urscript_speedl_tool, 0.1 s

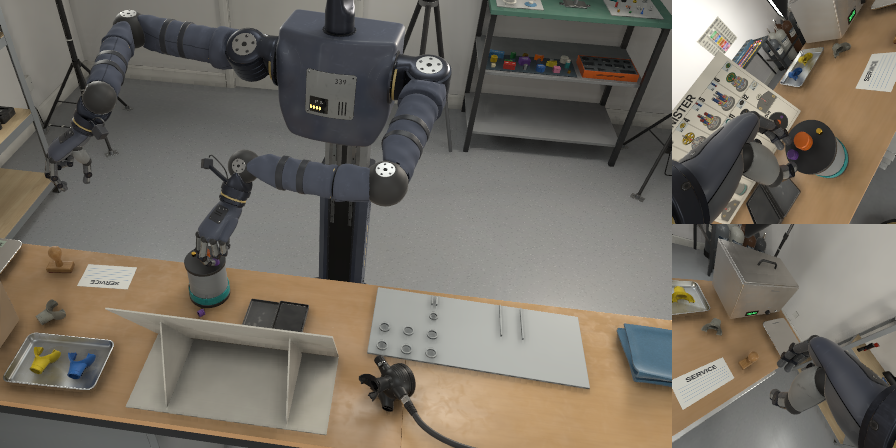R -598 881 1134, 0 100 0, -91 0 -41, 35, tips 15 22 124, 24 72 126, 7 72 126, -10 40 66, -22 39 59. L -248 964 984, 1 100 1, 58 -1 81, 26, tips 15 -26 124, 24 -68 125, 7 -68 126, -10 -41 66, -21 -40 60. Base. Camera 1112, 2 66 75, 100 -3 0

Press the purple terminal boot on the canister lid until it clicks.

speedl(in_tool([0.000, 0.000, 0.000, 0.00, 0.00, 0.00]), a=5) # right
rq_move(162) # right
set_thumb([0.000, 0.000, 0.000]) # right
set_index([0.000, 0.000, 0.000]) # right
set_middle([0.000, 0.000, 0.000]) # right
set_ring([0.000, 0.000, 0.000]) # right
set_little([0.000, 0.000, 0.000]) # right
speedl(in_tool([0.004, -0.001, -0.071, 0.00, 0.00, 0.00]), a=5) # left
rq_move(185) # left
set_thumb([0.000, 0.000, 0.000]) # left
set_index([0.000, 0.000, 0.000]) # left
set_middle([0.000, 0.000, 0.000]) # left
set_ring([0.000, 0.000, 0.000]) # left
set_little([0.000, 0.000, 0.000]) # left
set_base([0.000, 0.000, 0.00])
